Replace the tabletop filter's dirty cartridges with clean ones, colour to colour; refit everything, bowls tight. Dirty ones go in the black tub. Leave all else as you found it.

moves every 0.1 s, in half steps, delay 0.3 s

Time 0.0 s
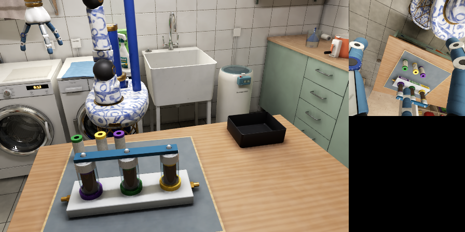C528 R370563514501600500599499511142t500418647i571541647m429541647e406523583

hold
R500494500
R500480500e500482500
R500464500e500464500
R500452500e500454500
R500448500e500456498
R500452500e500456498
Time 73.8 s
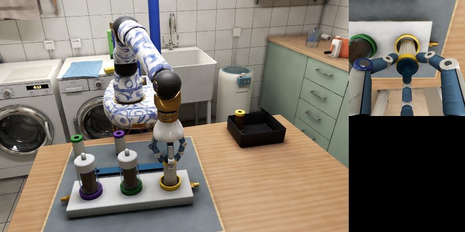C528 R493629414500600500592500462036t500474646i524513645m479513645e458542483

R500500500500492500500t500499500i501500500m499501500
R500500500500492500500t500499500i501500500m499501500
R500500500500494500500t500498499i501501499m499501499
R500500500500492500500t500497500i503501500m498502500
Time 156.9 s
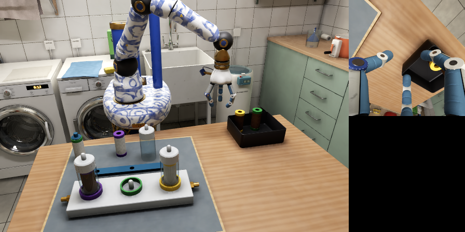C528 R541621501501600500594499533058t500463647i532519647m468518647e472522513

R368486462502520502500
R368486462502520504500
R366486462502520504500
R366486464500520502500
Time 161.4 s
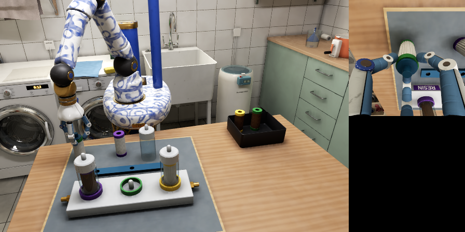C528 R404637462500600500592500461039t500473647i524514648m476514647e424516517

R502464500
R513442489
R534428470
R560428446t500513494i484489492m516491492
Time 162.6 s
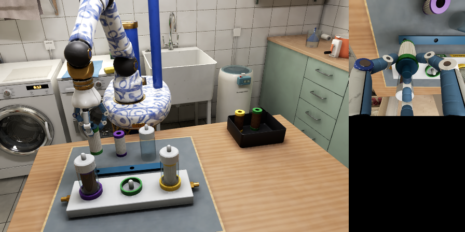C528 R431613438500600500592500461036t500474646i523513646m478513646e433517512

R592510416
R571518437
R539532465
R513530487
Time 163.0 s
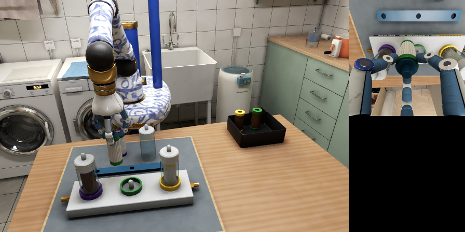C528 R452611419500600501592501462036t500474646i523513646m478513646e440526496

R502516496
hold
hold
hold
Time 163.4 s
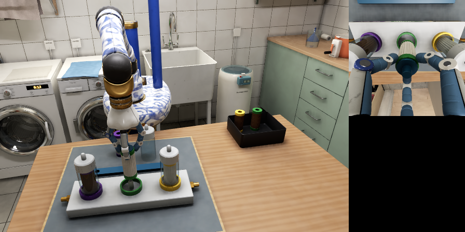C528 R462617410500600501592500462036t500474646i523513646m478513646e444535487

hold
R498506500
R496514500t500514494m515490493
R496518500
R498518500
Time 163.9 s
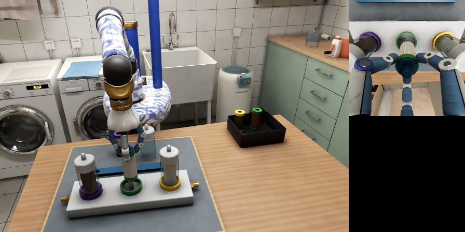C528 R462617410500600500592500462036t500474646i523513646m478513646e444535487

R500522500
R500526500
R500528500
R500528500
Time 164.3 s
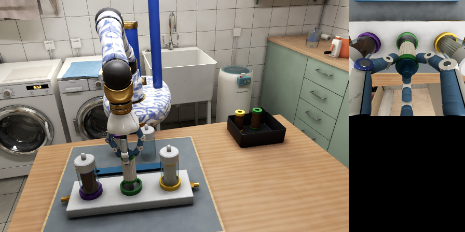C528 R462621410500600500592500462036t500474646i523513646m478513646e444536487

R500522500
R500512500
R500504500
hold
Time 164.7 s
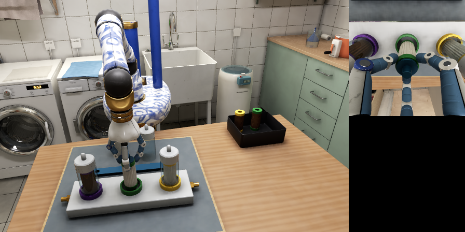C528 R462627410500600500592500462036t500474646i523513646m478513646e444537485

R500500500
hold
R500500502
R500504502
R500508500
R500498500
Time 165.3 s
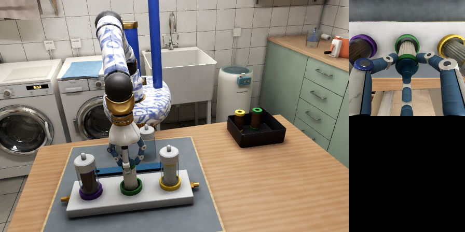C528 R462629410500600500592500462036t500474646i523513646m478513646e444538485

Ri483488491m516491492
hold
hold
hold
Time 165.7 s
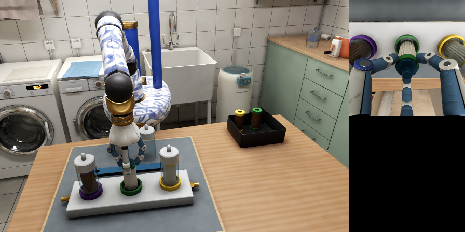C528 R462629410500600500592500462036t500474646i523514646m478513646e444538485

hold
R500500500500496500500t500511496i487491494m512493495
R500500500500494500500t500504499i495497499m504498499
R498500500500494500500t500499500i501500500m499500500
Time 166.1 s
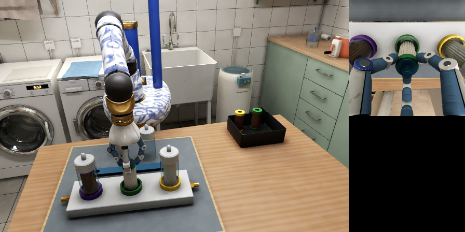C528 R462629410500600500592500462036t500474646i523513646m478513646e444538485

R498500502500492500500t500499500i501500500m499500500
R500500502500492500500t500498500i501501500m499501500
R500496500500492500500t500498500i502501500m498501500
R500480500t500494500i505503500m495503500
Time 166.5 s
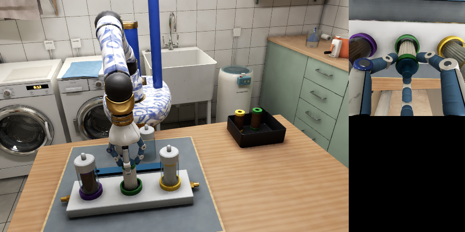C528 R462629410500600500594500465040t500472646i525514647m477514646e444538485

R500458500t500489500i509506500m490506500
R500434502t500486500i512507500m487507500
R501420508500494500500
R506428531500468500500
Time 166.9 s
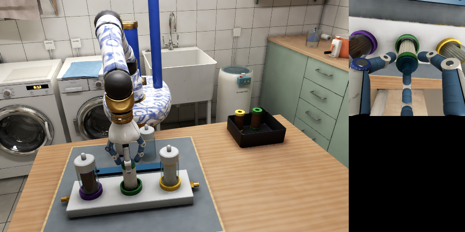C528 R462626410500600500595500470048t500468646i528516647m473516646e443537485

R510446557502440502500
R513470575502418502500
R516490585502408500500
R516500589502402500500
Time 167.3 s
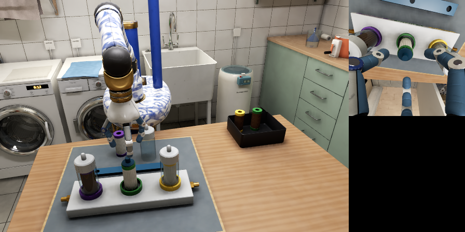C528 R463612414500600499599500485072t500456646i538522647m462522646e443532490

R516500589502402500500
R518500590502402500500
R518500590502402500500
R518500590502402502500
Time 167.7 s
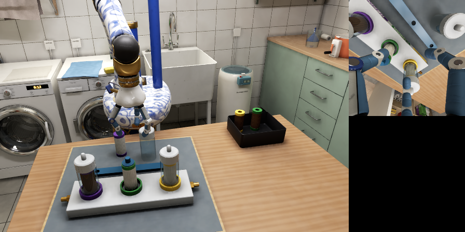C528 R466609432500600499587500550073t500456646i539522647m462522646e440521504

R516502587502404502500
R514516577502414500500
R511534563502428500500
R507542537502456500500
